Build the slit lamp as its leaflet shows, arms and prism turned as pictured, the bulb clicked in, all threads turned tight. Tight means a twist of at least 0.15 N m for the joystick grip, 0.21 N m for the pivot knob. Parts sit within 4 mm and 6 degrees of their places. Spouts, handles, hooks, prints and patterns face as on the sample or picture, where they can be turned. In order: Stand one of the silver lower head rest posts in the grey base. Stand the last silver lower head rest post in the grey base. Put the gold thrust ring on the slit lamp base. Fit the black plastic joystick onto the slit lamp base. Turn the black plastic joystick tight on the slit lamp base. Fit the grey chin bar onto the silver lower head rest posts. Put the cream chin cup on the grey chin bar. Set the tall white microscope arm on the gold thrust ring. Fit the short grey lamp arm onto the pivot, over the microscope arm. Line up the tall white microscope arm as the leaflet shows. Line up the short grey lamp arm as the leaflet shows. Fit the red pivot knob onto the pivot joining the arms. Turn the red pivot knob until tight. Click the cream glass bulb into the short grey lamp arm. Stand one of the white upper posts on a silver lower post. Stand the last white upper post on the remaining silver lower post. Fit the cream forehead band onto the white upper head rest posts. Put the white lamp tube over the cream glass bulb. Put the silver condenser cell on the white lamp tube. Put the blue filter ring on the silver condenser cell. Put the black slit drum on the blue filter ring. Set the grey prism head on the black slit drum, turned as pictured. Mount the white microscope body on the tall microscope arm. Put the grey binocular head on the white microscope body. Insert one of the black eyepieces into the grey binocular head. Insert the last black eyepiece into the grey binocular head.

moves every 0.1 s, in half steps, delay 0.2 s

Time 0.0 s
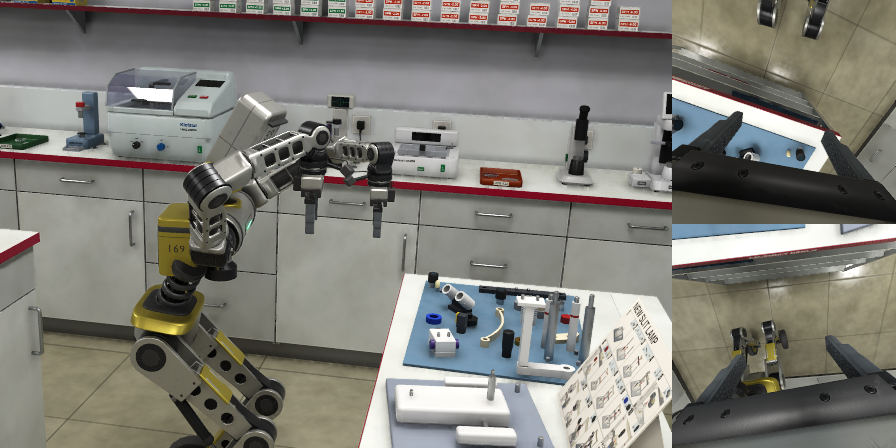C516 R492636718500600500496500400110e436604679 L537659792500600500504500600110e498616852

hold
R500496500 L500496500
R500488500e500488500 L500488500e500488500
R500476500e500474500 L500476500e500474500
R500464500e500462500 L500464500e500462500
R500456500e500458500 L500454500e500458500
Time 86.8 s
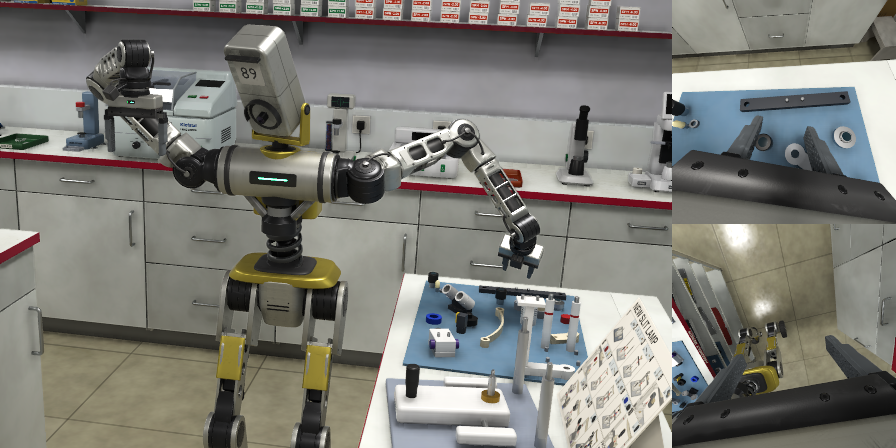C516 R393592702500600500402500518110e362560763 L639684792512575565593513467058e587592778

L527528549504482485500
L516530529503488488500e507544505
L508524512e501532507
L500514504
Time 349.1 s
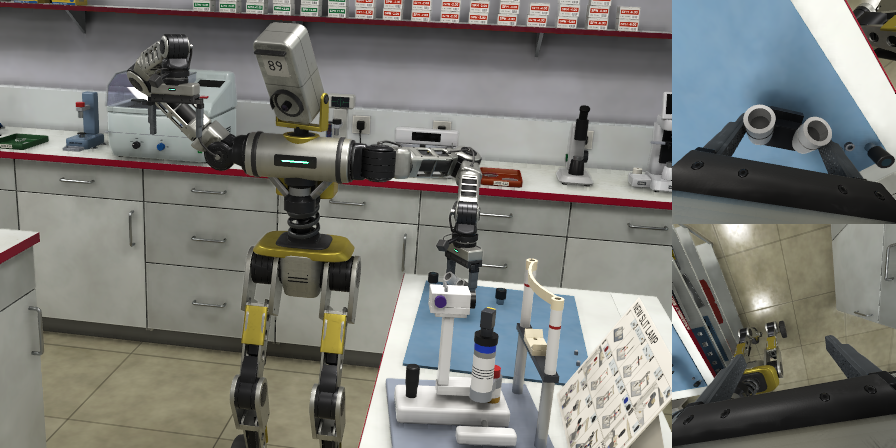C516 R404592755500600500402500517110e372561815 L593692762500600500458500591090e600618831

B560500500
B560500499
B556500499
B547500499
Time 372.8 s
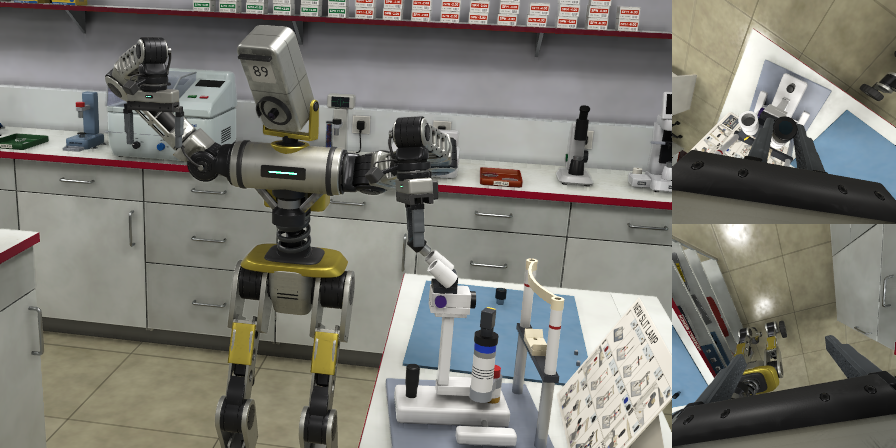C516 R398592726500600500402500518110e367561787 L546618630510598482485520597028e563587705

hold
hold
L501500503
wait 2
L500500500
hold
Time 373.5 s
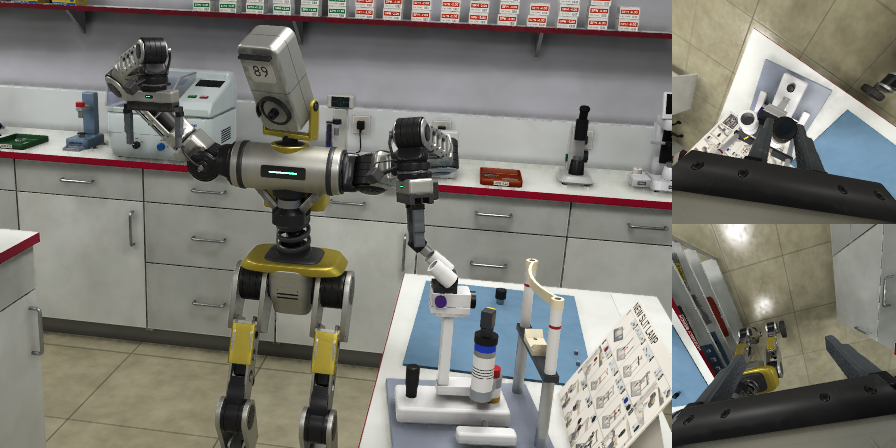C516 R398592726500600500402500518110e367561787 L546618630510598482485520597028e564587705

hold
L500502500
L503504499
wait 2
L502502501
L504504500
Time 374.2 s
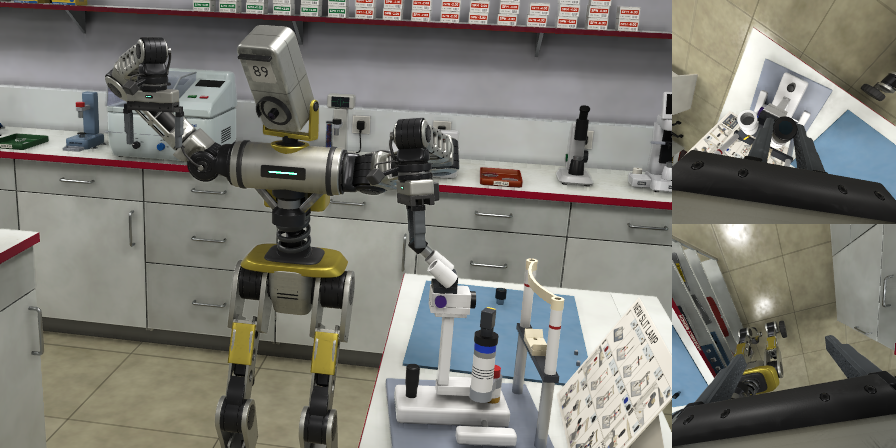C516 R398592726500600500402500518110e367561787 L546618630510598482485520597028e564587705

L506506501
L506506501
L506506501
L507506499
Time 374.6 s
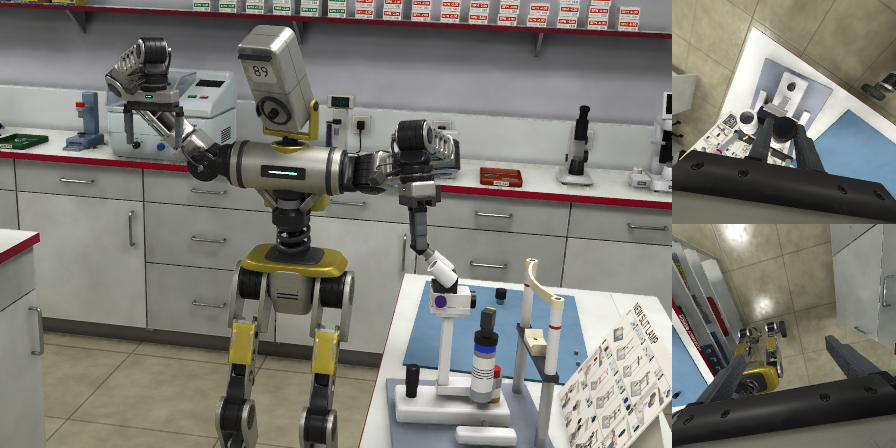C516 R398592726500600500402500518110e367561787 L547619630510598481485520597028e565588705

L507506499
L504504500
hold
hold
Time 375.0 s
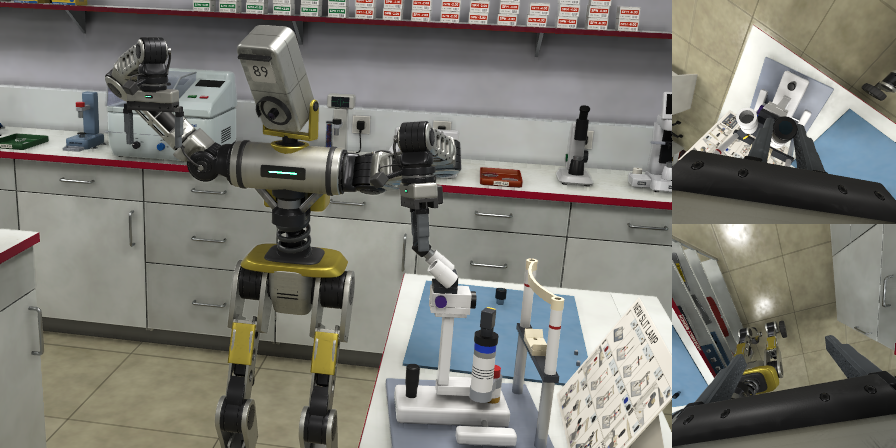C516 R398592727500600500402500518110e367561787 L548620630510598481485520597028e566588705

L507508499
L514512497500502500500
L517516496
L518518494
L514518493
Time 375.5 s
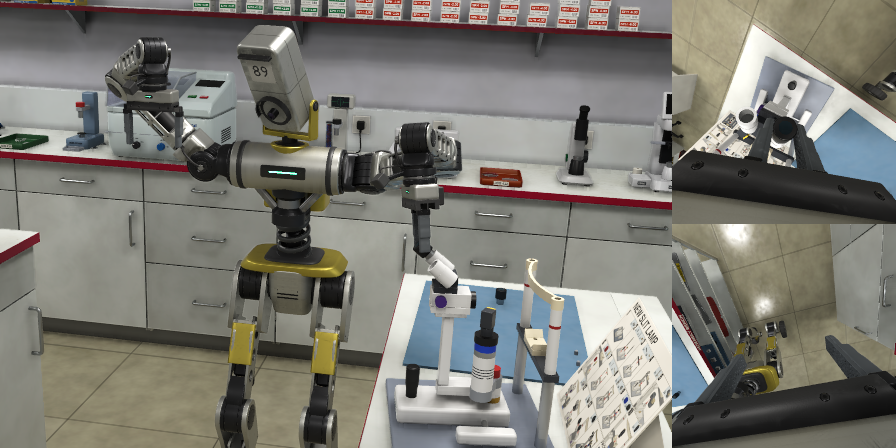C516 R397592727500600500402500518110e367561787 L549621630509598481486520597028e567589706

L511516494
L513518495
hold
L509514495
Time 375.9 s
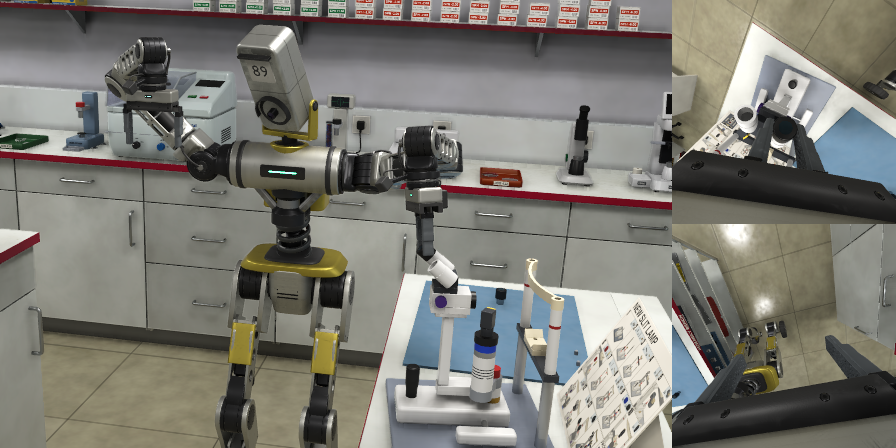C516 R397592727500600500402500518110e367561787 L550622630509598481486520597028e567589706

L507508494
L504506495
L502504494500498500510
hold
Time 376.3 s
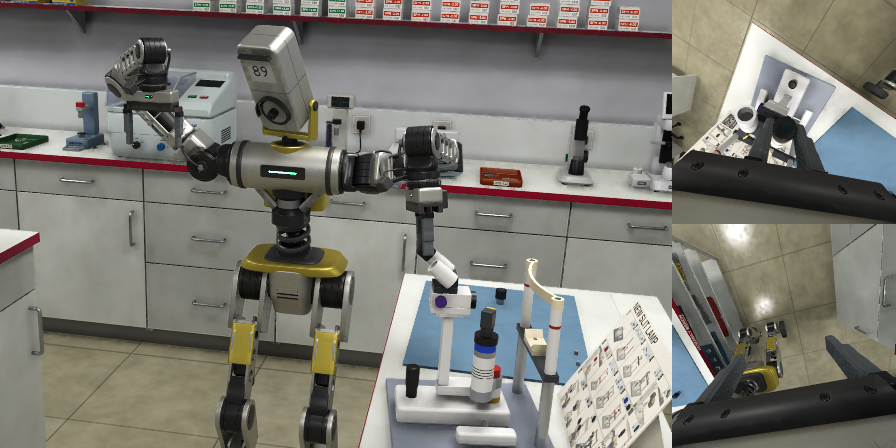C516 R397592727500600500402500518110e367561787 L550622630509598481486520597028e567589706

hold
hold
hold
hold
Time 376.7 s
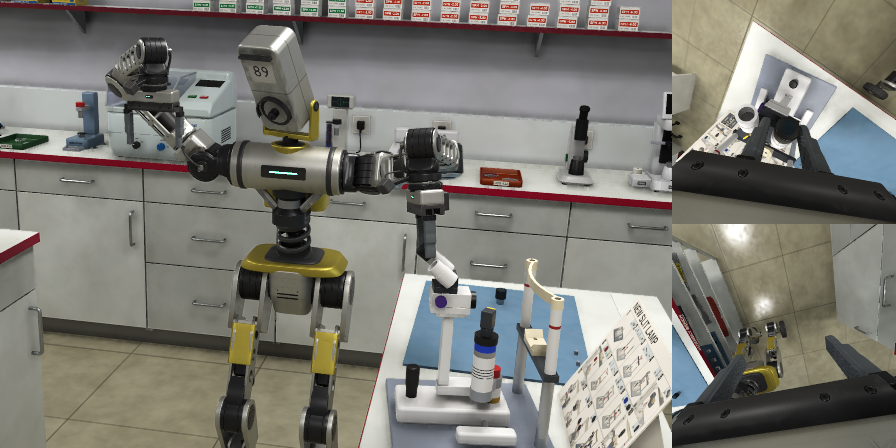C516 R398592726500600500402500518110e367561787 L551623629509598482485520597038e567589705

hold
L496476509
L494454515
L495446517
L496454514502500501500
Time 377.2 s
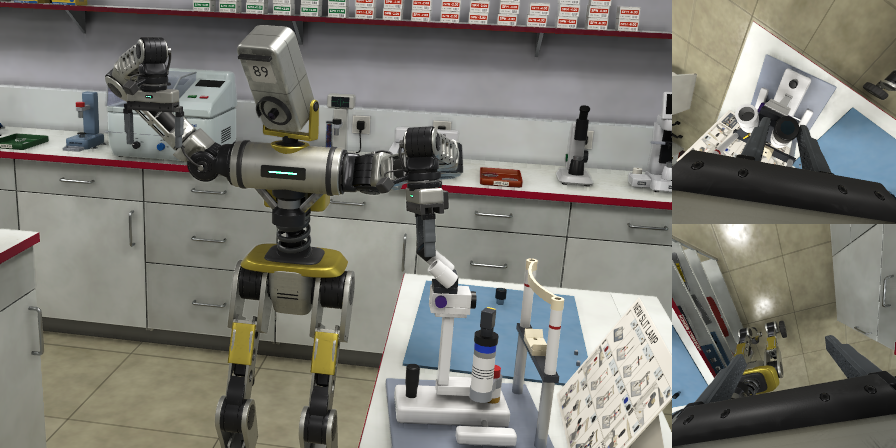C516 R398592726500600500402500518110e367561787 L550619630509598481485520597038e566587706

L499474506
hold
hold
hold
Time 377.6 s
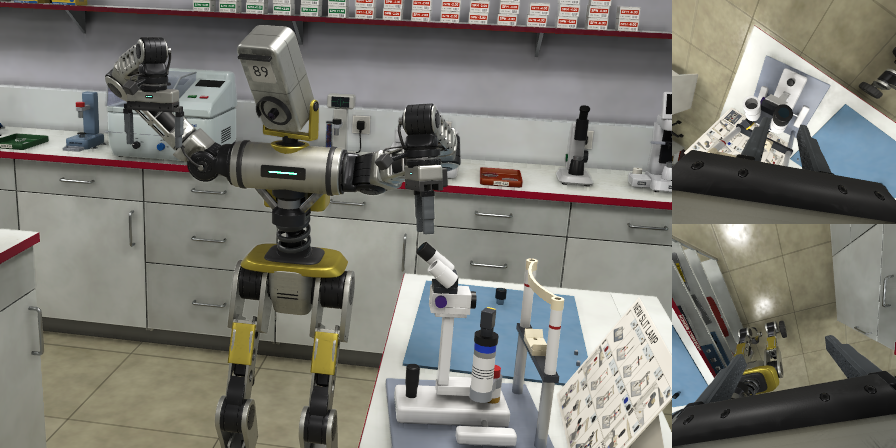C516 R398592726500600500402500518110e367561787 L550611633509598482485519597038e565585706

hold
L500500500 B496500500
B487500501
B475500501
B462500502
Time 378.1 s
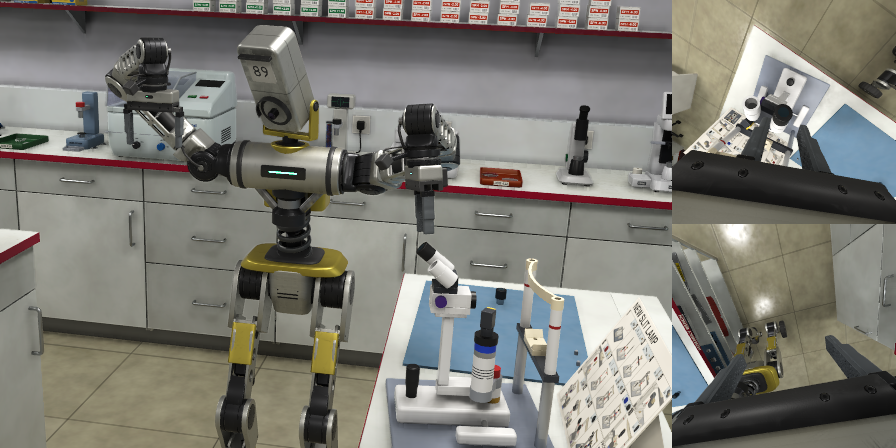C516 R398592728500600500402500518110e367561789 L550612634509598482485519597038e565585708

B451500502
B443500503
B438500503
B436500503
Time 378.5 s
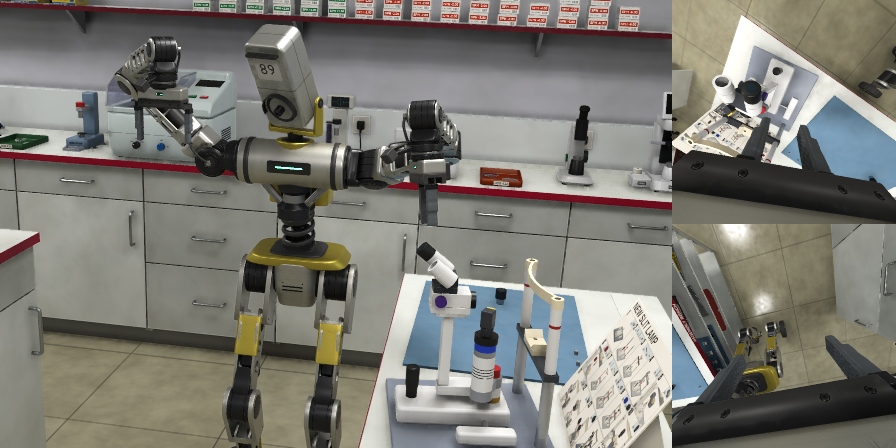C516 R402592747500600500402500518110e371561808 L555612654509598482485519597038e569585728

B437500503
B441500503
B447499503
B457499502
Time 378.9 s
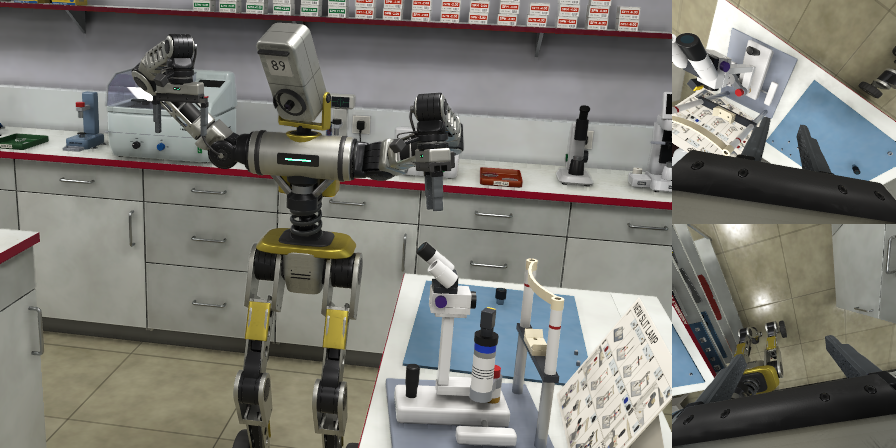C516 R407592773500600500401500517110e376561833 L561611682509598482484519597038e575585755

B468500501
B481500501
hold
hold
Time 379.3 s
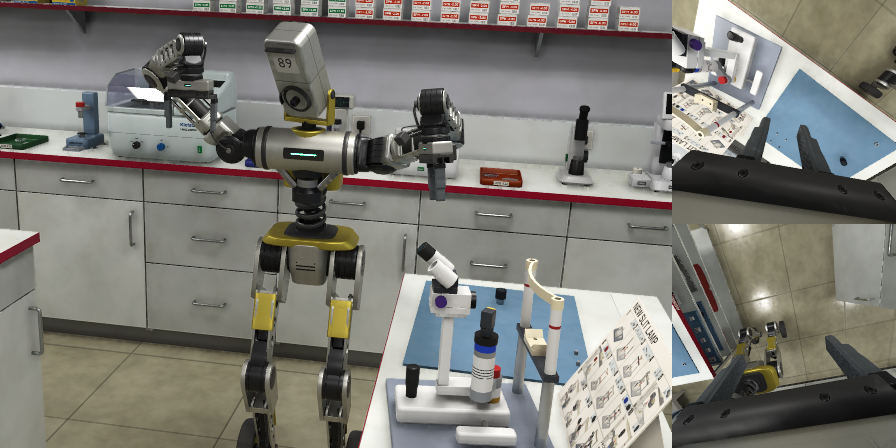C516 R410592788500600500401500516110e378561847 L564611697509598482483519597038e577585771

hold
hold
hold
hold
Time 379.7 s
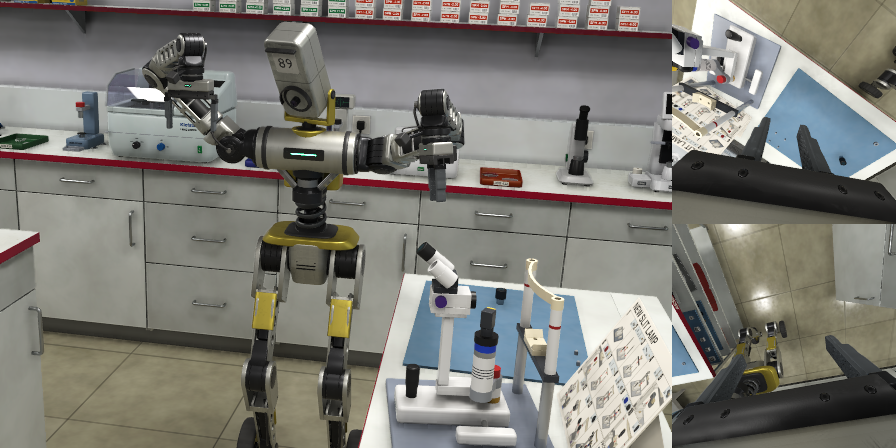C516 R410592787500600500401500516110e378561847 L564611696509598482483519597038e577585770

hold
L516514513502500501500
L533528529504500502500
L550544545506500502500
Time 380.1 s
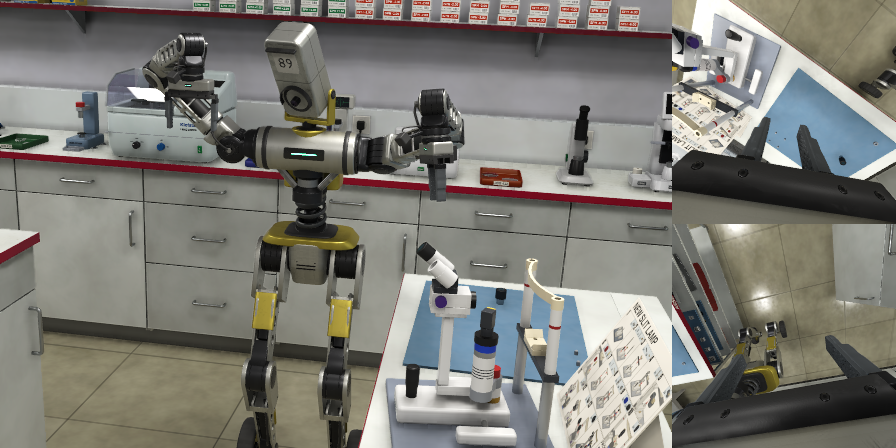C516 R410592787500600500401500516110e378561847 L565612697509598483483519597038e579585771

L560552554507500503507
L564558560507502503500
L563560562507502503500
L560560567509500504500
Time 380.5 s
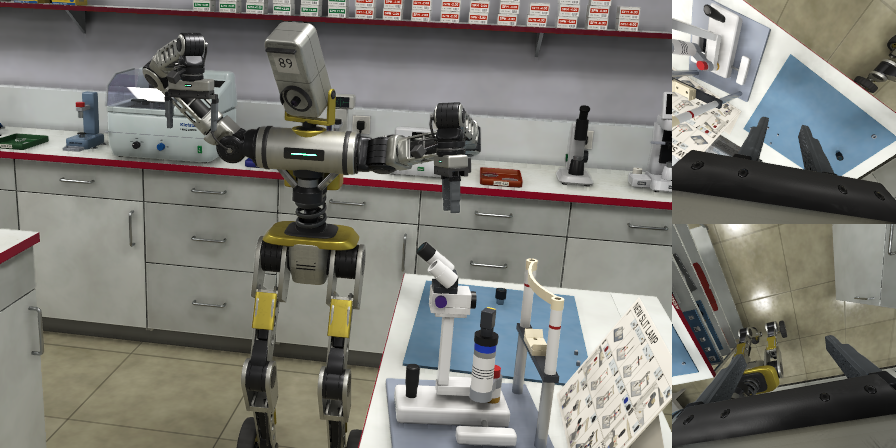C516 R410592787500600500401500516110e378561847 L577623708507599487483514598045e593592780

L557560570509500504500
L552560572507502503500
L547560574506502502500
L541562576506500502500
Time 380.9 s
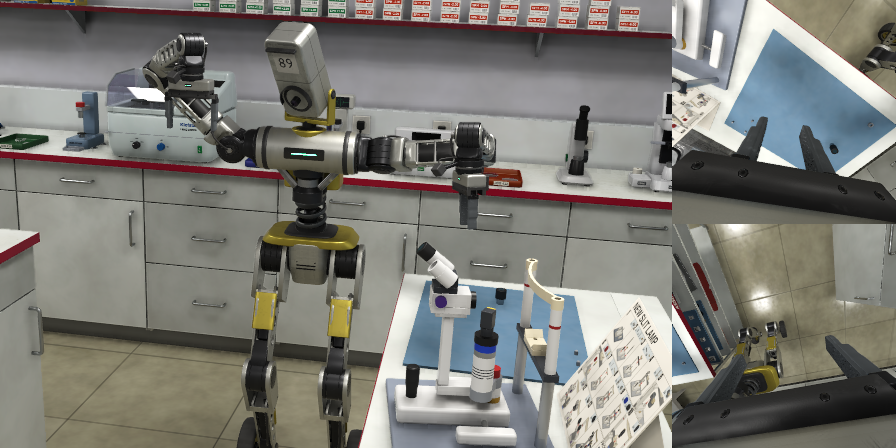C516 R410592787500600500401500516110e378561847 L589636723505600492484508598045e606602794

L540562578506500502500
L538560579506500502500
L537560581506500502500
L537560581506502502500
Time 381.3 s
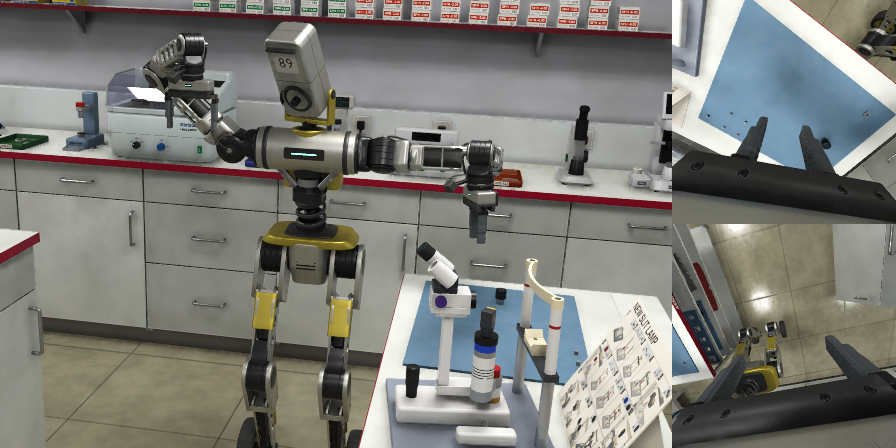C516 R410592787500600500401500516110e378561847 L598649740503600496484505599045e613611810

L540560580e508542584
L543558577504500502500
L546558576503500503500
L548558577
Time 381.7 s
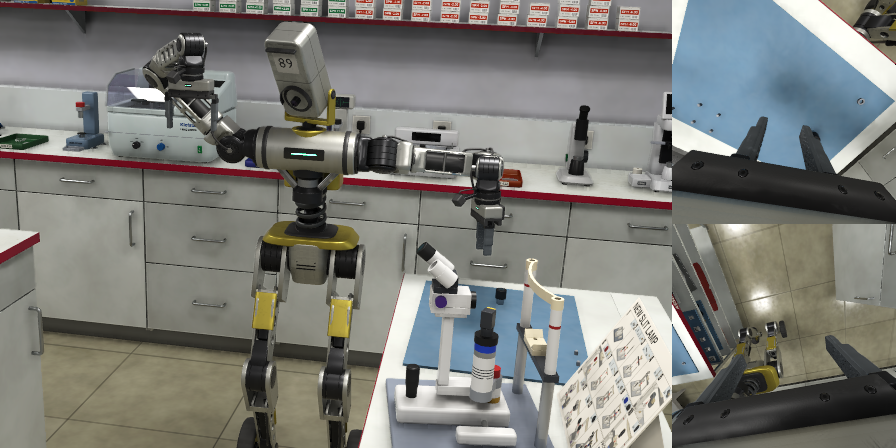C516 R410592787500600500401500516110e378561847 L607662757502600498485502599045e615619828

L548558577502502501500e487528581
L550558576e483524575
L550558571e481522566
L548560566502500501500e480520557
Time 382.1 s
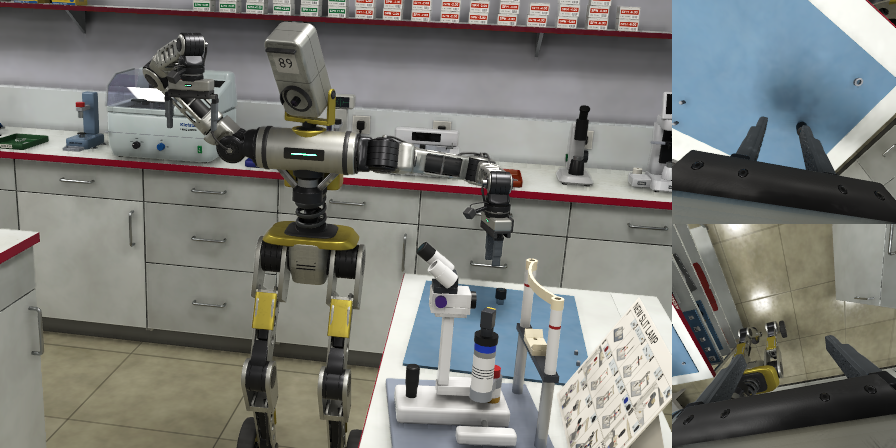C516 R410592787500600500401500516110e378561847 L617675773501600499486501599045e613625845

L543562557
L528558540
L516550524
L507532509
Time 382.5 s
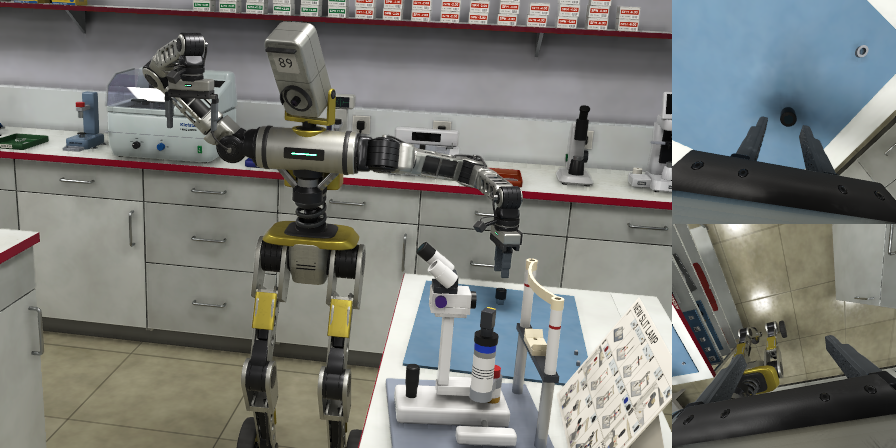C516 R410592787500600500401500516110e378561847 L626688785500600500486500599045e609628855

L504516502500500500500
L500506500
L498502499
hold
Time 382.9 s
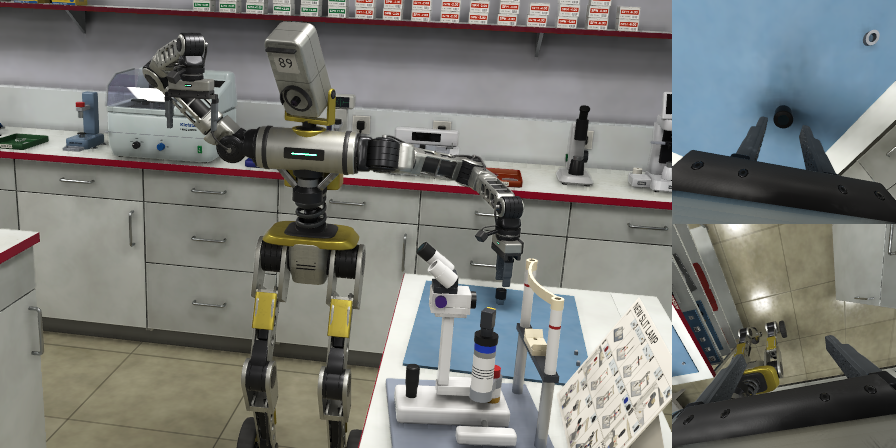C516 R410592787500600500401500516110e378561847 L627692787500600500486500599045e609628856

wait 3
L499500497
hold
L501500498
hold
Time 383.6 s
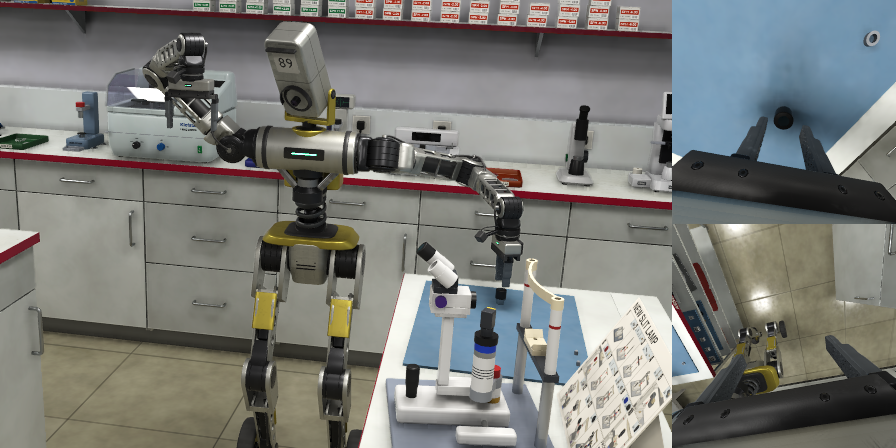C516 R410592787500600500401500516110e378561847 L626692786500600500486500599045e609628856

hold
L498512499e498510499
L498526499
L500532500
L500532500
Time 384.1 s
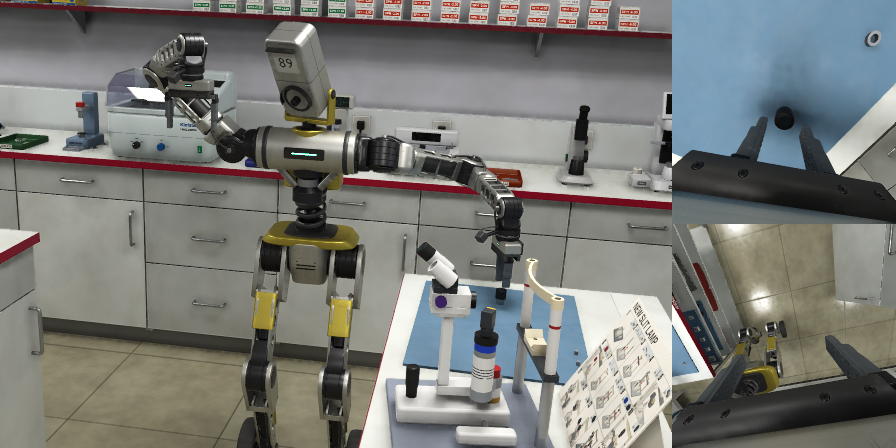C516 R410592787500600500401500516110e378561847 L626694786500600500486500599045e609629855

L500530500
L500528500
L500518500
hold
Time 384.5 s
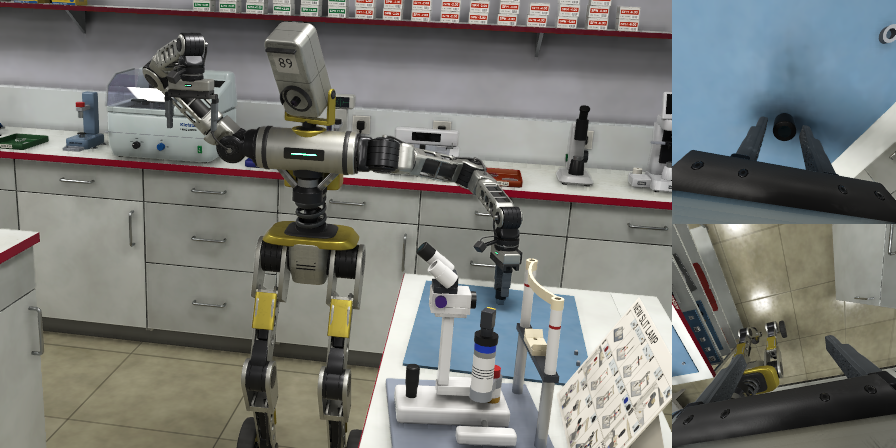C516 R410592787500600500401500516110e378561847 L626701786500600500486500599045e609629854

hold
L500498500500502500460
L500500500500502500460
L500500500500500500469
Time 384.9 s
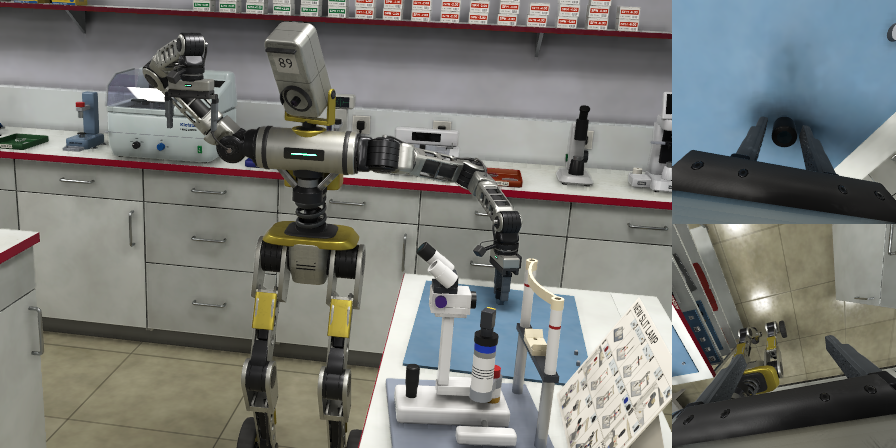C516 R410592787500600500401500516110e378561847 L626702786500600500486500599044e609629854

hold
hold
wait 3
L500484500e497504507
L498468499e496502509
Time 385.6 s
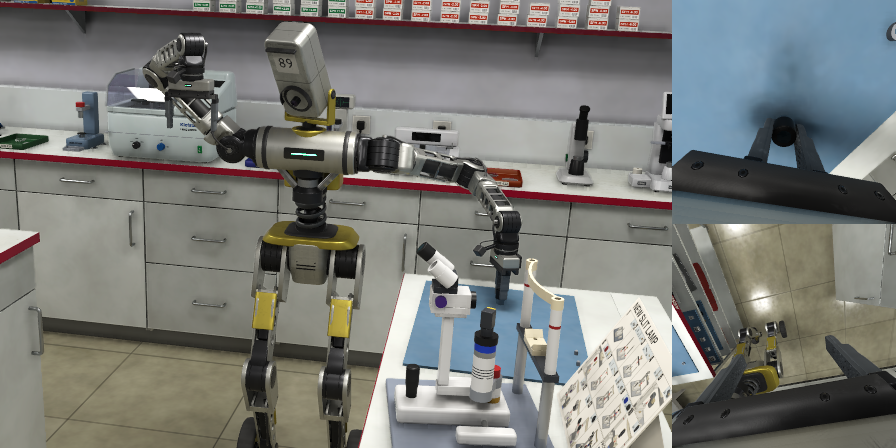C516 R410592787500600500401500516110e378561847 L626702786500600500487500599028e609629854

L488460503499500493500e495494517
L472462505500498485500e492494523
L448472510501498478500
L432482512499498476500
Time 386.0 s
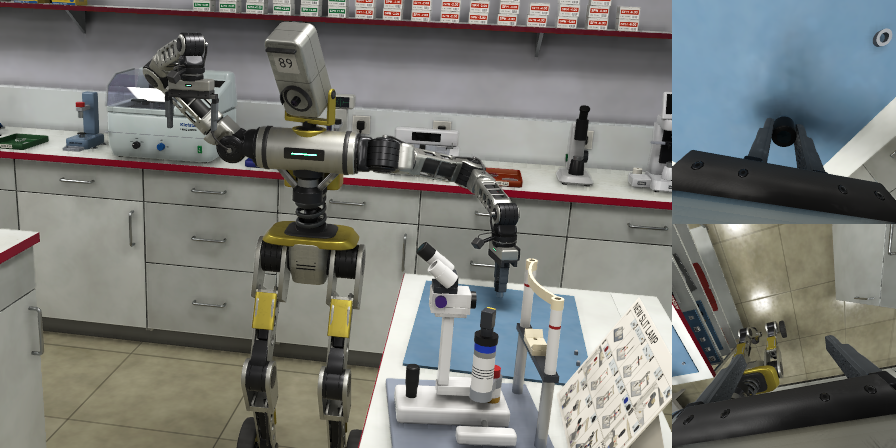C516 R410592787500600500401500516110e378561847 L623695787506600500486501599028e608629857

L432492512499500476500e496492514
L443496511500498480500e499498502
L466500507500498489500
hold
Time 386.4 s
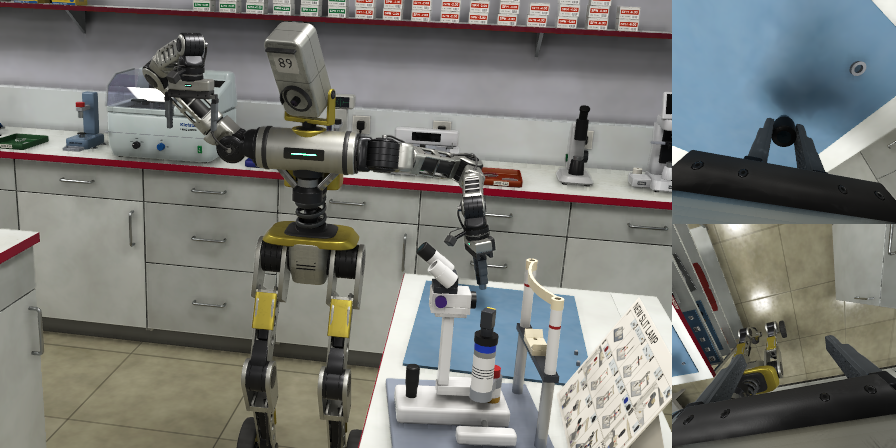C516 R410592787500600500401500516110e378561847 L610692789523597499485504599028e607627860

hold
hold
B501500500
B506500500
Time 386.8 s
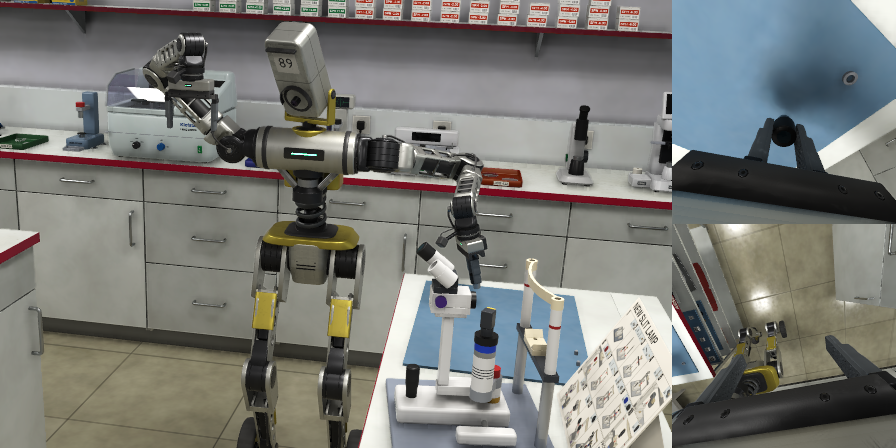C516 R410592787500600500401500516110e378561847 L609692790524597500485504599028e607627860

B515500500
L499500497 B526500499
B537500499
B547500498
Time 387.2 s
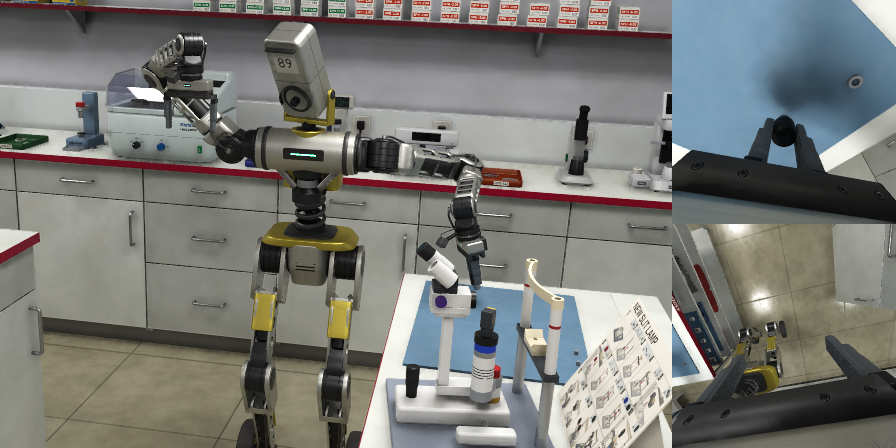C516 R409592782500600500401500516110e377561842 L608692784524597499485504599028e607627854

B554500498
B560500498
B565500498
B568500498
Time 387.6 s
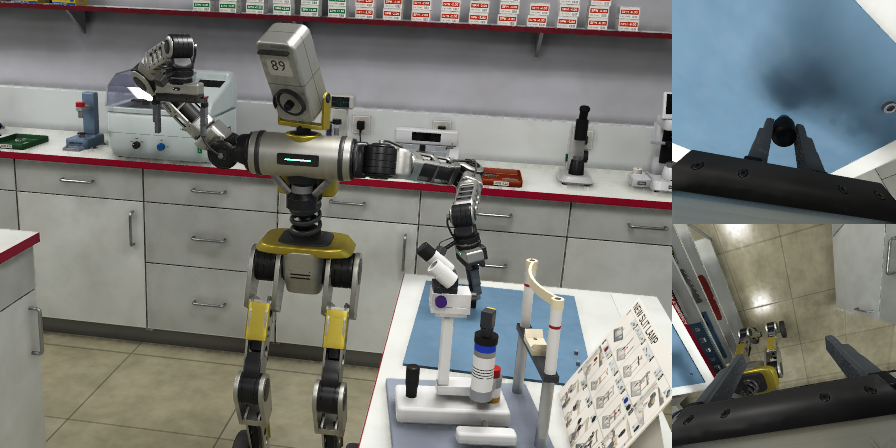C516 R405592760500600500401500517110e373561820 L604692761524597499486504599028e603627831

B568500498
B567500498
B564500498
B559500498
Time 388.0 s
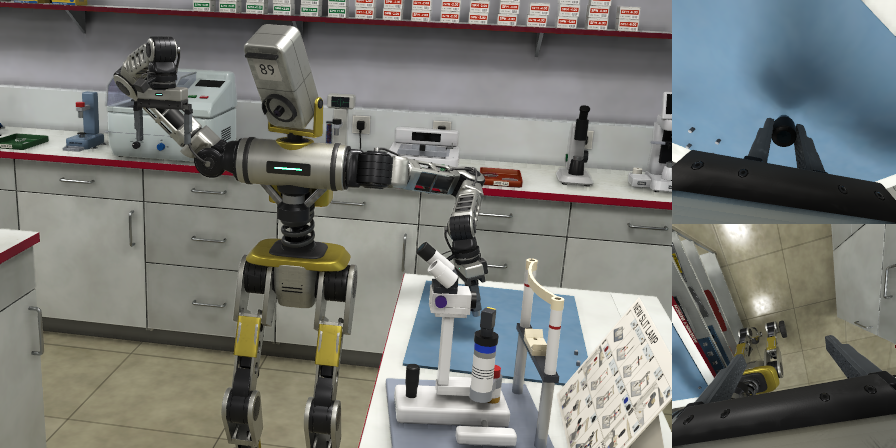C516 R399592731500600500402500517110e368561792 L598692731524597499486504599028e598627802

B553500498
B546500499
B537500499
B526499499
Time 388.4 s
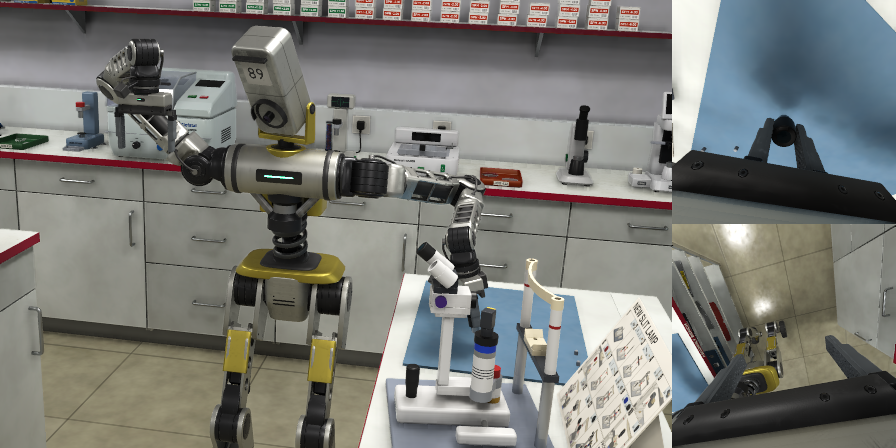C516 R395592709500600500402500518110e364561769 L594692707524597499487504599028e594627778

B515500499
hold
hold
hold
